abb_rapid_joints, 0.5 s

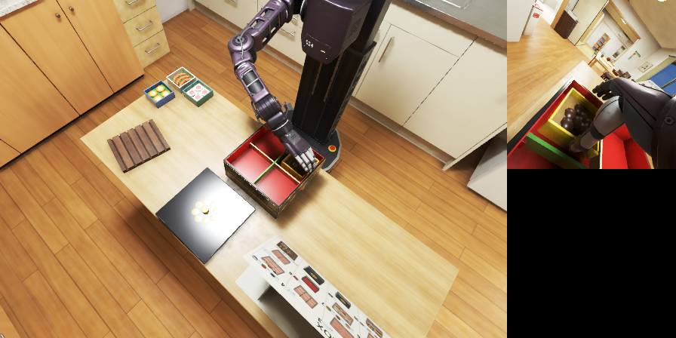R joints 81 1 -84 68 106 -45 -33, 501 229 119, 1 27 -96, 2 96 27, 81, tips 13 -13 102, 18 92 103, 4 93 103, -10 93 101, -23 91 83. Torso joints 592. Base. Camera 936 394 879, -35 -30 -89, -67 75 2
MoveAbsJ [81.5,1.0,-83.9,67.6,105.8,-44.5,-33.3], vmax, fine, tool0;
g_MoveTo 80.6;
Set_thumb [12.6,-12.6,101.7];
Set_index [17.9,92.1,102.7];
Set_middle [3.5,93.2,103.3];
Set_ring [-10.3,93.2,100.7];
Set_little [-23.4,90.8,83.1];
Set_torso [591.7];
Set_base [0.0,0.0,0.0];

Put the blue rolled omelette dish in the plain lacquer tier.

MoveAbsJ [88.0,6.9,-83.4,75.4,104.5,-46.2,-22.9], vmax, fine, tool0;
Set_thumb [12.6,-18.6,98.7];
Set_index [17.9,98.0,98.8];
Set_middle [3.5,98.1,100.4];
Set_ring [-10.3,99.1,96.8];
Set_little [-23.4,95.6,80.2];
Set_base [0.2,-0.1,0.0];
